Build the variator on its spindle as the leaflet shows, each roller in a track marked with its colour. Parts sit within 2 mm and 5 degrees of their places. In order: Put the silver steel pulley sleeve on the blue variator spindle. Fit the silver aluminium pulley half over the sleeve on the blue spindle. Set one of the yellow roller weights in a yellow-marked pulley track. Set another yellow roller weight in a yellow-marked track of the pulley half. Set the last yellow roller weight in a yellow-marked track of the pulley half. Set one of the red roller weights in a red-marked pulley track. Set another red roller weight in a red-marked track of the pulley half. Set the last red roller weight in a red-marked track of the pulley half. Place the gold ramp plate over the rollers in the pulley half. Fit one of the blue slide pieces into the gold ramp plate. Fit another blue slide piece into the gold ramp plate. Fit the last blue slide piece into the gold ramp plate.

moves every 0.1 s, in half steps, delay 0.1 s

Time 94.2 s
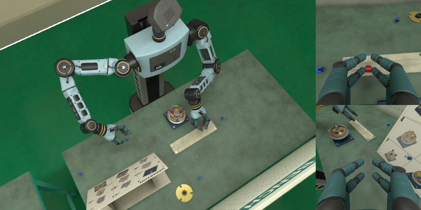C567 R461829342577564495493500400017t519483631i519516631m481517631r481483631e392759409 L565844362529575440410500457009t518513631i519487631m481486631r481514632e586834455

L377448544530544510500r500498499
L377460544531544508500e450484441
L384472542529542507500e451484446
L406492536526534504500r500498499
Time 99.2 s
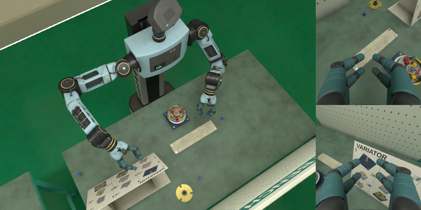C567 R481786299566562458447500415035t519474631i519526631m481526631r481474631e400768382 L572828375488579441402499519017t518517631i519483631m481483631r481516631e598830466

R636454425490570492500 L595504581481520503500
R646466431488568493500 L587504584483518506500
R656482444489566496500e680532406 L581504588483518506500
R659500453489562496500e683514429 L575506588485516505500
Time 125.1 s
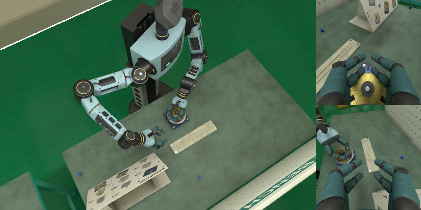C567 R510811337573564524531500405027t519479631i519521631m481521631r481479631e418760378 L526839373466565432410500544012t518514631i519486631m481486631r481514631e569836475

hold
hold
Lt500506500i500494500m500499498r500501498
Lm500498498r500502498
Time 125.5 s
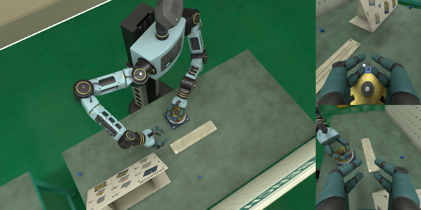C567 R510811337573564524531500405027t519479631i519521631m481521631r481479631e418760378 L526839373466565432410500544012t518514631i519486631m481486631r481514631e569836475

Lt500505500i500495500m500497499r500503499
Lm500497500r500503500
Lm500497501r500503501
Lr500503501
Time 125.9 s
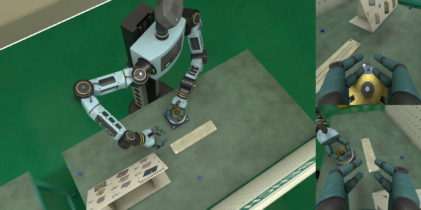C567 R510811337573564524531500405027t519479631i519521631m481521631r481479631e418760378 L526839373466565432410500544023t518520631i519481631m481483630r481517630e569836475

Lm500498501
hold
hold
R477502510500488500500 L499476502
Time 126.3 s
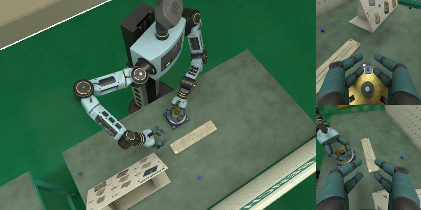C567 R510811337573564524531500405027t519479631i519521631m481521631r481479631e418760378 L526839373466565432410500544023t518520631i519481631m481481631r481519631e569836475

R451506519500472500500 L505456504
R415510531499452502500 L526444515500496500500
R390514538499436502500 L555450529500492500500
R372518546499426502500 L584458542500488500500
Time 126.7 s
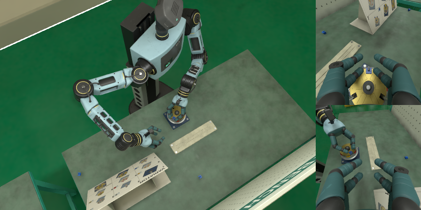C567 R503812339569564533543500410026t519479631i519521631m481521631r481479631e418761379 L527833373467565432410500544023t518520631i519481631m481481631r481519631e569835473

R364520549499420502500 L604466552500486500500
R360520549499418504500 L613470558500486500500
R358520549499416504500 L613474558500486500500
R357520544499416504500 L610476555501486498500
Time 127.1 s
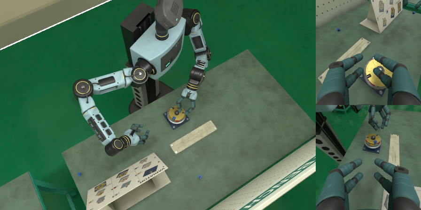C567 R481816347550566557576499435026t519479631i519521631m481521631r481479631e417761380 L543827381471565430407500537023t518520631i519480631m481481631r481519631e576835480

R360520537500416504500e507484494 L608478554501484498500
R366522524499416504500e517464485 L606478553501486498500
R369522510499416504500e527450476 L608478554500486500500
R375524495499416504500e535444467 L608478554500486500500
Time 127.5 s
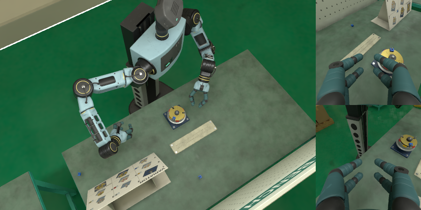C567 R457820353519567572597499476026t519479631i519521631m481521631r481479631e418759380 L561823389477565428405500530023t518520631i519480631m481481631r481519631e582835489

R379524480499416504500e542444461 L608480554500486500500
R386526463497416503500e548448455 L606478553500486500500
R389528449497416501500e544462455 L606480553500484500500
R396530432497416501500e533486459 L606478553500484500500
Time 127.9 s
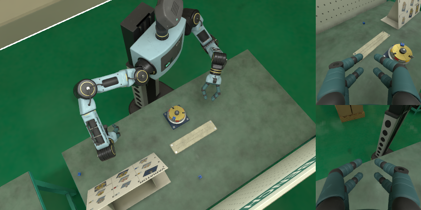C567 R436824350485568572598499522026t519479631i519521631m481521631r481479631e424750375 L578820398483565426403499522023t518520631i519480631m481481631r481519631e587833498

R399530419497416501500 L606478553500486500500
R404532401496416500500 L606478553499486497500
R408532390496416500500 L608478554499486497500
R411534383496414500500 L606478553499486497500
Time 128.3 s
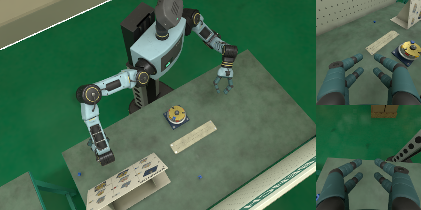C567 R419830337455569557578499563026t519479631i519521631m481521631r481479631e428749368 L596816406488565425401499515023t518520631i519480631m481481631r481519631e591830505

R414534382497414501500 L604478552500486500500
R414536380496416500500 L597480549500486500500
R417536383496418499500 L584482544500488500500
R423538390496424499500 L556488531
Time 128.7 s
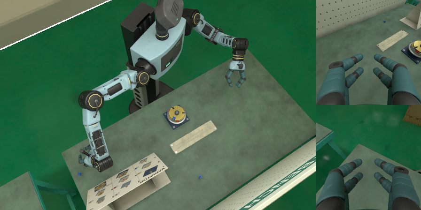C567 R404836317435570530541499591026t519479631i519521631m481521631r481479631e430754363 L614813414495564424400500507023t518520631i519480631m481481631r481519631e594827510

R432538402498432499500
R451542429497450501500
R472542457497468501500
R488532482
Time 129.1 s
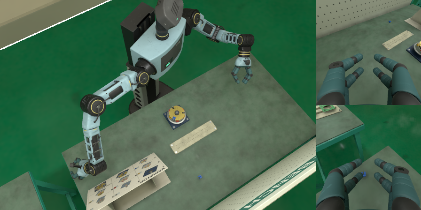C567 R392843300429571505505499600026t519479631i519521631m481521631r481479631e431759359 L621811418497564424400500504023t518520631i519480631m481481631r481519631e595825512

hold
R497504501498496499500
hold
hold
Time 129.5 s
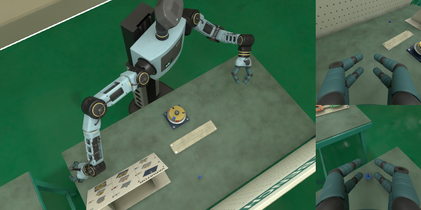C567 R391847297429570499498499600026t519479631i519521631m481521631r481479631e432761358 L621811418497564424400500504023t518520631i519480631m481481631r481519631e596825512

hold
hold
R501518503498504499500
R502536501498506499500
R502548501
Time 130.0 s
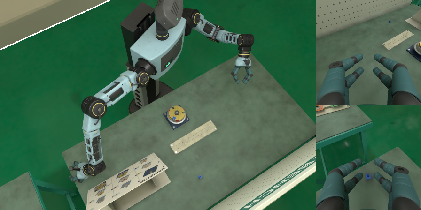C567 R390848297429571499498500600026t519479631i519521631m481521631r481479631e432761358 L621811418497564424400500504023t518520631i519480631m481481631r481519631e596825512

R501544503
R499530502
hold
hold
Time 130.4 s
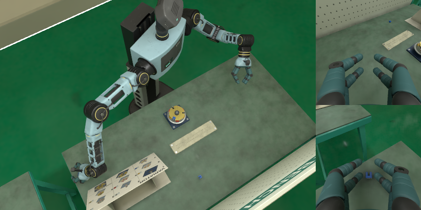C567 R391855297430571500500500600026t519479631i519521631m481521631r481479631e434766355 L621811418497564424400500504023t518520631i519480631m481481631r481519631e596825512

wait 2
Rt500504500i500495500m500495500r500505500
hold
Rt500504500i500495500r500505500
Rt500504500i500496500m500496500r500504500
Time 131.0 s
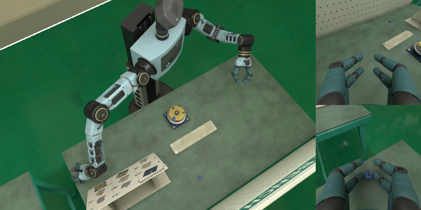C567 R391856297430571500500500600021t519481631i519518631m481518631r481482631e434766355 L621811418497564424400500504023t518520631i519480631m481481631r481519631e596825512

Rt500503499i500494498m500495498r500506498
Rt500511496i500482493m500483493r500518493
Rt500503499i500494498m500495498r500506498
Rt500508497i500488494m500485494r500515493
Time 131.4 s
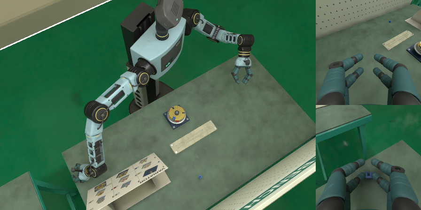C567 R391856297430571500500500600009t519487630i519511630m481515630r481486631e434766355 L621811418497564424400500504023t518520631i519480631m481481631r481519631e596825512

R501486503t500509496i500486492m500477489r500523488
R501466503t500508496i500489494m500480491r500520490
R500448504t500494503i500510505m500500501r500498501
R499436504i500511505m500511505r500488505
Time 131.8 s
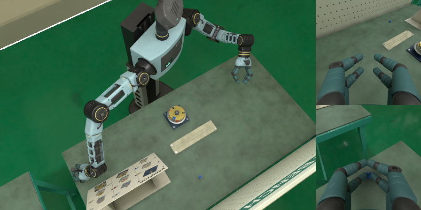C567 R391854297429571500500500600000t519492628i519503626m481504626r481497626e434765356 L621811418497564424400500504023t518520631i519480631m481481631r481519631e595825512

R499444504500502500500t500494503m500510504
R499464502
hold
R499494502m500501500r500499500
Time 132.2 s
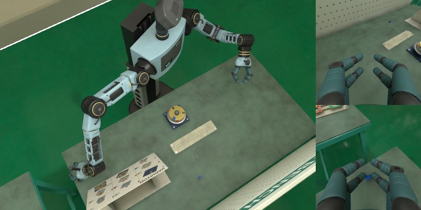C567 R391845297430571500501501600011t519486631i519513631m481514631r481486631e432760358 L621811418497564424400500504023t518520631i519480631m481481631r481519631e596825512

hold
Rm500499500r500501500
hold
B500500496
B500500488
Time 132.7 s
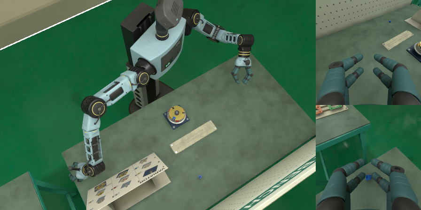C567 R391845297429571501501500600012t519486631i519514631m481514631r481485631e432760358 L621811418497564424400500504023t518520631i519480631m481481631r481519631e595825512

B500500479
B500500471
B500500462
B500500454
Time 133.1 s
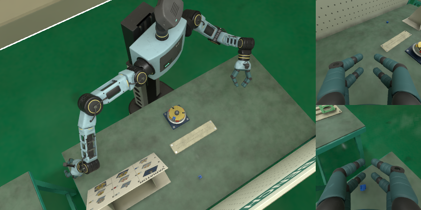C567 R382845303430571505507500600012t519486631i519514631m481514631r481486631e426760362 L618811411493564424400500509023t518520631i519480631m481481631r481519631e598825506

B500499447
B500499441
B500500435
B500500429
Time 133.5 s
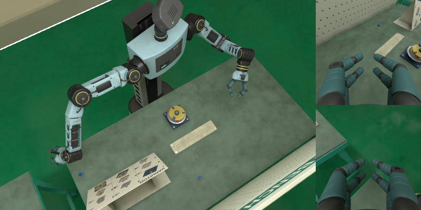C567 R359845323431571515522500598012t519486631i519514631m481514631r481486631e412760375 L609811394481564426403500524023t518520631i519480631m481481631r481519631e603825491

B500500424
B499499421
B499499418
B500500417
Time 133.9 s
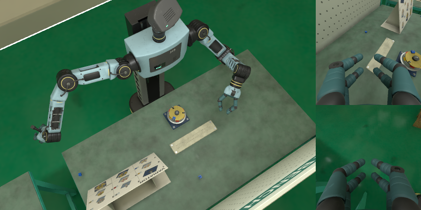C567 R331845357436571530543500590012t519486631i519514631m481514631r481486631e394760396 L591811372466564432411500545023t518520631i519480631m481481631r481519631e606825468

B500500416
B500500416
B500499416
B500500418
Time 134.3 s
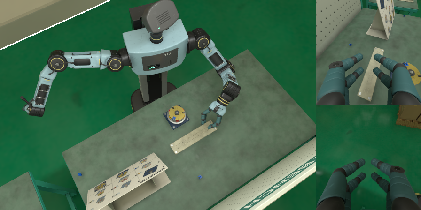C567 R310845402445571545564500577012t519486631i519514631m481514631r481486631e381760424 L565811352450564442424500565023t518520631i519480631m481481631r481519631e604825441

B500500422
B500500426
B500499430
B499499436
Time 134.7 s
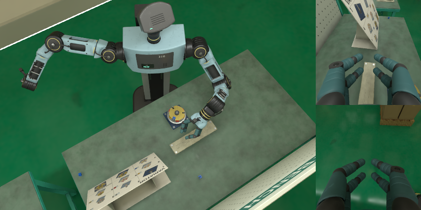C567 R301845448457571556580500560012t519486631i519514631m481514631r481486631e375760453 L537811340438565455442500581023t518520631i519480631m481481631r481519631e596825418

B499499442
B500500449
B500500456
B500500464
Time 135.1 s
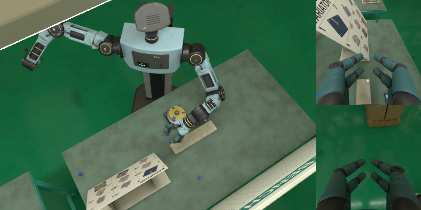C567 R301845483468571563589500546012t519486631i519514631m481514631r481486631e374760475 L515811336431565467457500590023t518520631i519480631m481481631r481519631e586825402

B500500472
B500500481
B500500490
hold
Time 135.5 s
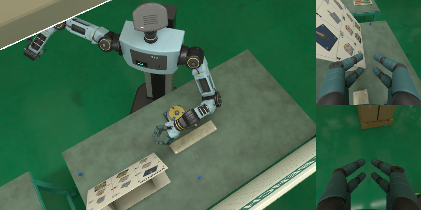C567 R303845500473571565593500538012t519486631i519514631m481514631r481486631e376760486 L504811335428565473465500594023t518520631i519480631m481481631r481519631e580825394

hold
hold
hold
hold
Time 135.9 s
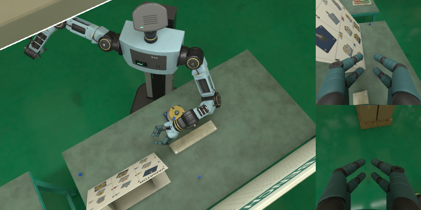C567 R304845501474571565593500537012t519486631i519514631m481514631r481486631e376760487 L503811335428564473465500594023t518520631i519480631m481481631r481519631e580825394

R522494487500506500500
R548490472500512500500
R580484450500520500500
R606480435500526500500
R624478422500530500500
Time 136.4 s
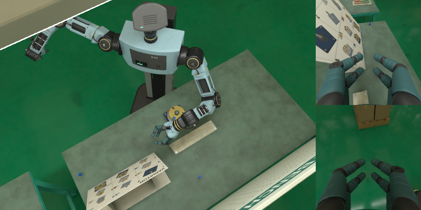C567 R310844497477571567595500532012t519486631i519514631m481514631r481486631e377757487 L503811335428564473465500594023t518520631i519480631m481481631r481519631e580825394

R632476417500534500500
R635476416500534500500
R635476416501536498500
R635476416501536498500
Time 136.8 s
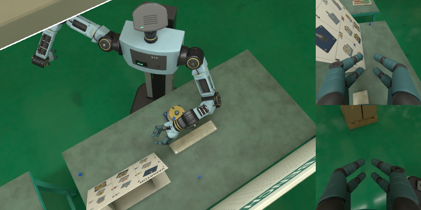C567 R330840484488571569599502516013t519486631i519514631m481514631r481486631e379753489 L503811335428564473465500594023t518520631i519480631m481481631r481519631e580825394

R635476416499536497500
R637476415499536497500e491522496
R637476415501536496500
R637474415501536496500
